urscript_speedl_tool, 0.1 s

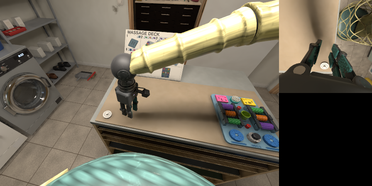R -45 442 311, 1 100 0, -45 0 -89, 33. Camera 540, 0 73 69, 100 0 0

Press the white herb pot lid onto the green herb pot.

speedl(in_tool([-0.249, 0.046, 0.021, -0.04, 0.01, -0.64]), a=5)
rq_move(179)
